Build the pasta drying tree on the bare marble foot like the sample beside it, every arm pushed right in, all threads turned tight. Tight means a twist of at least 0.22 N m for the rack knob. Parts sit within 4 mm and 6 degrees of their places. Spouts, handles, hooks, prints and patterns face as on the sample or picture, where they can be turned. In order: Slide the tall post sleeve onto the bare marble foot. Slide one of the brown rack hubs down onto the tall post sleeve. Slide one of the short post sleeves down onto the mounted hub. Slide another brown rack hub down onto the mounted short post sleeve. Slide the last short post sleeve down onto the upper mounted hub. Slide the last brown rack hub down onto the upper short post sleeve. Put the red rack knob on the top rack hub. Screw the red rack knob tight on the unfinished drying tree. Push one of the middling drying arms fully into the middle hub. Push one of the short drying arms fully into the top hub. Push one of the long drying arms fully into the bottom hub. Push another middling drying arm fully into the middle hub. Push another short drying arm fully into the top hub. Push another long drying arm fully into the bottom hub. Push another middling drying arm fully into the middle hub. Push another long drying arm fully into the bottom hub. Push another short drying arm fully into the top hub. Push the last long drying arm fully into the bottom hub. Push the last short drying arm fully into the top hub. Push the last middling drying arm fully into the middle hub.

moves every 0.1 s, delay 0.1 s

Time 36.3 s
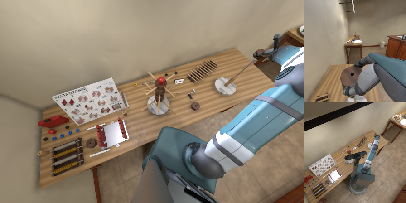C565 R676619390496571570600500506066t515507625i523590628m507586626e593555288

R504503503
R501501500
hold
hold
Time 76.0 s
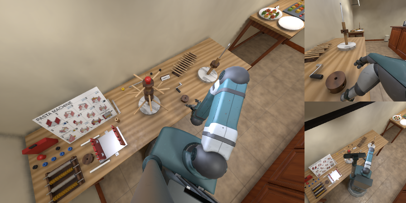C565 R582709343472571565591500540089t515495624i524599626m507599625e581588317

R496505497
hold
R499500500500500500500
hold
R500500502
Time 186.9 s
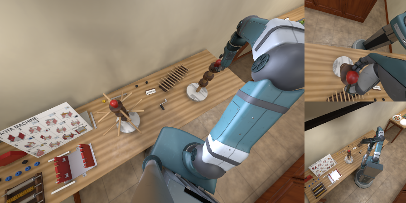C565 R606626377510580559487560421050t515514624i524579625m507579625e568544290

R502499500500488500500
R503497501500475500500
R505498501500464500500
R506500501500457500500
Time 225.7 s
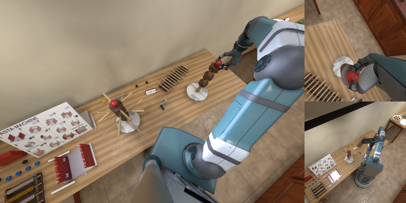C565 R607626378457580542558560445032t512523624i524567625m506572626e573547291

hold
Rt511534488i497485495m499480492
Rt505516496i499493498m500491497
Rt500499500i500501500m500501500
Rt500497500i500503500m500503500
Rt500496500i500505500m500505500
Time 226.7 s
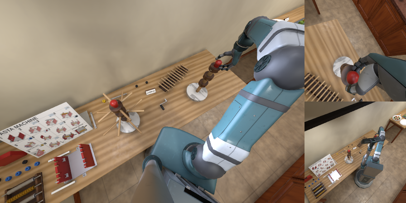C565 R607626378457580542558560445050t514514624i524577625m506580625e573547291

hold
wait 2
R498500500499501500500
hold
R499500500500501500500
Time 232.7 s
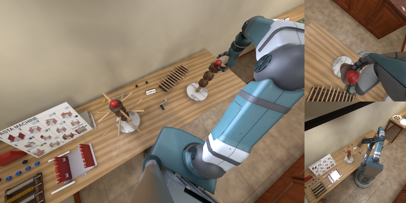C565 R607625377477580556530560426049t515515624i524578625m506579625e571545289

R489503481500477500500t500506500i500494500m500494500
R485511480500472500500t500512500i500488500m500488500
R484516482500470500500m500488500
R484518484500470500500t500510500i500489500m500489500
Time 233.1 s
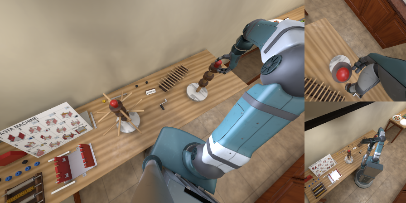C565 R602626370462580546551560439040t515519624i524573625m506574625e568540284

R484519484500470500500t500508500i500496500m500495500
R484517484500470500500t500502500i500496500m500496500
R484516483499471500500t500503500
R484516483499471500500t500502499i499498500m500498499
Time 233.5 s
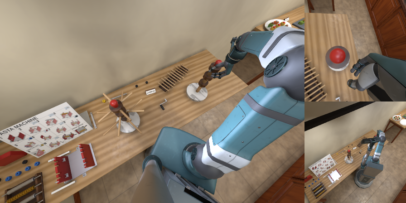C565 R594634362445580525573560468020t515529624i524564625m506564625e567538281

R484515484500470500500t501513496i499493498m500493497
R484515485500470500500t500504499i499498499m500498499
R484516485500470500500t501511497i499495498m500495498
R485516485500470500500t499493502i500504501m500503502
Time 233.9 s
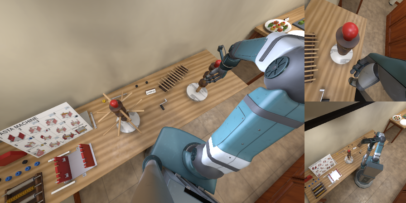C565 R586641354440580498580560503007t516537622i523559624m506559623e565537280

R485516485500472500500t500501500i500500501m500499500
R488513488500478500500t499493503i501504502m500504502
R492508493500486500500
R497503497500493500500
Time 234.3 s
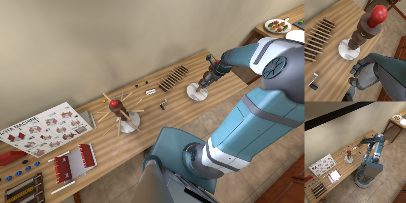C565 R580648347446580474572560535010t515535623i523561625m506559624e564537280

R499501499t500498500
hold
hold
R497504504500494500500
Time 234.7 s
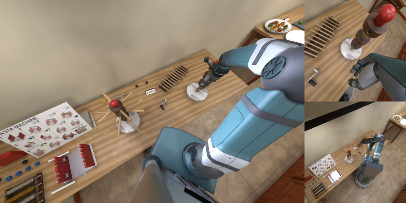C565 R579649346448580471570560539016t515532624i524562625m506562625e563537280

R493508507500486500500
R488513511500479500500
R485516514500473500500
R483517514500470500500
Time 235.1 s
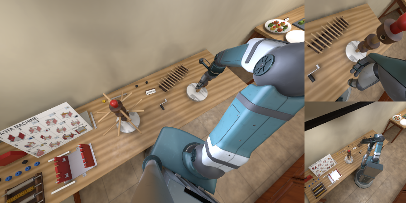C565 R576653349456580458558560555016t515531624i524562625m506562625e563539284

R483517514500470500500
R482516514500470500500
R482515513500470500500
R482515513501469500500
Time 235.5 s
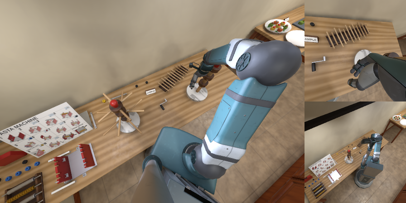C565 R569660355480579443527561575016t515531624i524562625m506562625e561545293

R482515513501469500500
R482515512500470500500
R483516511500470500500
R483516511500470500500
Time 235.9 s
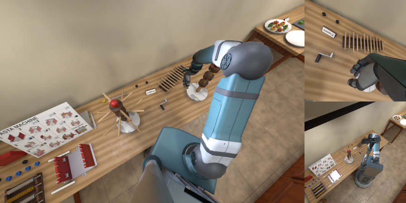C565 R562667361508580440489561579016t515531624i524562625m506562625e557551301

R482516511500470500500
R482516510501470500500
R482517510501470500500
R483517511500470500500
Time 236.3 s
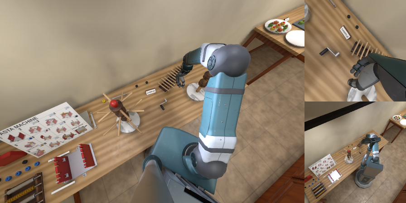C565 R555674366534580450455560566016t515531624i524562625m506562625e552557307

R483518510500469500500
R482518510500469500500
R482518510500470500500
R482518510501470500500
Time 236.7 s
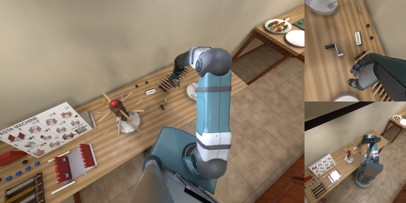C565 R548682371553580471430560538016t515531624i524562625m506562625e546564312

R482517510501470500500
R483516510500470500500
R483516510500469500500
R482516510500469500500
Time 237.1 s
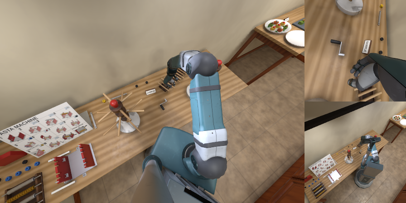C565 R541690377560580498420560502016t515531624i524562625m506562625e541570316

R482515510500469500500
R483515510501469500500
R483515510501470500500
R483518510500470500500
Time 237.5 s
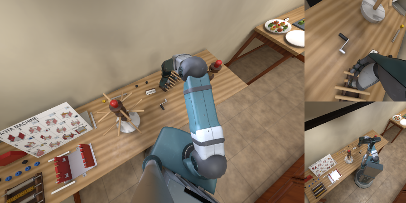C565 R531698384553580529430560462016t515531624i524562625m506562625e534578319

R484519509500472500500
R489516506500481500500
R495511503500491500500
R499506501
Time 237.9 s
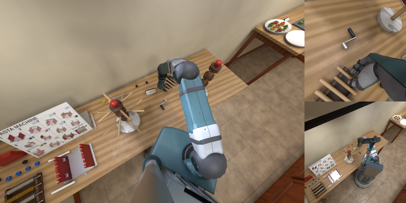C565 R526704387542580542444560443016t515531624i524562625m506562625e532584320

hold
hold
hold
hold
R501505500
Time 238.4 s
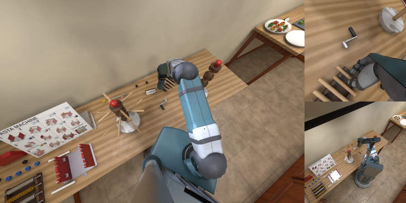C565 R526705387542580543444560443016t515531624i524562625m506562625e531585321

R502511501
R502515501
R503516502501500500500
R504517502
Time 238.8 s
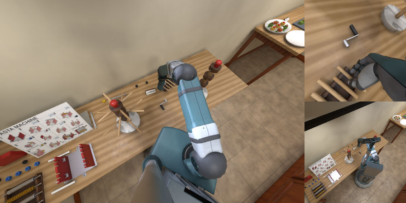C565 R527710387542580543444560443016t515531624i524562625m506562625e531588322

R504516503
R503511503
R502505502
R501502501
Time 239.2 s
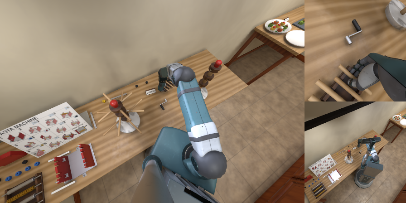C565 R528716389542580543444560443016t515531624i524562625m506562625e532594323

hold
hold
Rt500505500i500495500m500495500
R500499500
Ri500494500m500495500
